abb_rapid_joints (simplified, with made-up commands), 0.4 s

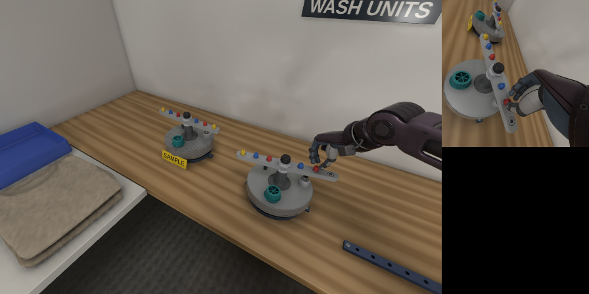R joints 101 24 -100 82 96 -49 8, 580 20 179, 0 0 -100, 64 77 0, 10, tips 13 27 104, 20 51 105, 5 49 105, -8 34 56, -18 33 50. Torso joints 606. Base. Camera 125 43 539, 66 40 -63, 52 -85 0
MoveAbsJ [101.4,24.1,-100.4,81.9,96.0,-49.2,8.3], v10, fine, tool0;
g_MoveTo 10.2;
Set_thumb [12.7,27.3,104.2];
Set_index [19.9,50.7,105.0];
Set_middle [5.2,49.5,104.9];
Set_ring [-8.4,33.8,55.5];
Set_little [-17.9,33.2,49.9];
Set_torso [606.3];
Set_base [0.0,0.0,0.0];

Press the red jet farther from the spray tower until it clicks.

MoveAbsJ [100.3,24.3,-100.9,82.4,94.6,-48.1,9.0], v30, fine, tool0;
g_MoveTo 0.0;
Set_thumb [12.8,33.2,104.2];
Set_index [20.0,44.6,105.1];
Set_middle [5.2,41.9,105.1];
Set_ring [-8.4,33.7,55.5];
Set_little [-17.7,33.2,50.0];
Set_base [0.2,0.0,0.0];
